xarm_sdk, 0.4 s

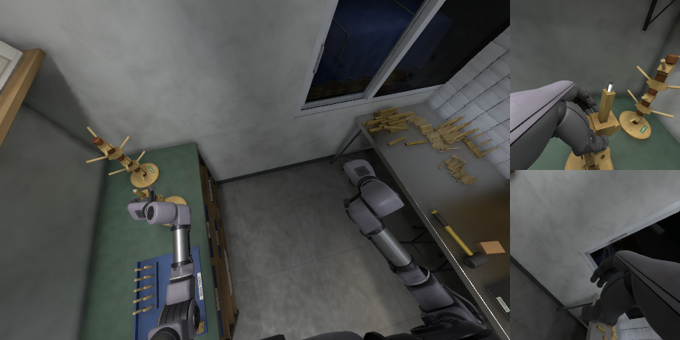R 418 -435 370, 19 -39 -90, 98 6 18, 43, tips 15 18 124, 23 76 125, 5 76 125, -11 40 66, -27 38 59. L 526 400 279, 65 14 -74, 18 -98 -2, 43, tips 15 -18 124, 23 -75 125, 5 -76 125, -11 -40 66, -27 -38 59. Base. Camera 221 -13 985, 43 -9 -90, -21 -98 0
right.set_servo_cartesian([418.3, -434.8, 370.2, 169.0, 23.1, 89.3])
right.set_gripper_position(383)
right.move_thumb(15.0, 17.6, 124.1)
right.move_index(23.1, 76.2, 125.2)
right.move_middle(5.0, 75.5, 125.1)
right.move_ring(-11.3, 39.7, 65.6)
right.move_little(-27.1, 37.9, 59.2)
left.set_servo_cartesian([526.4, 399.9, 278.7, -178.2, -42.0, 9.4])
left.set_gripper_position(381)
left.move_thumb(15.3, -17.6, 124.0)
left.move_index(23.1, -75.5, 125.0)
left.move_middle(5.0, -75.7, 125.1)
left.move_ring(-11.3, -40.3, 65.8)
left.move_little(-27.1, -37.8, 59.1)
base.move(0.0, 0.0, 0.0)

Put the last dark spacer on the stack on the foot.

right.move_thumb(14.9, 17.7, 124.1)
right.move_index(23.4, 75.8, 124.9)
right.move_ring(-11.5, 40.5, 64.9)
right.move_little(-27.4, 37.8, 59.3)
left.set_servo_cartesian([505.5, 395.4, 297.7, -177.9, -41.3, 8.2])
left.move_thumb(15.4, -17.6, 124.1)
left.move_index(22.6, -75.6, 125.0)
left.move_middle(5.0, -75.8, 125.1)
left.move_ring(-11.4, -40.3, 66.0)
left.move_little(-27.4, -38.0, 59.5)
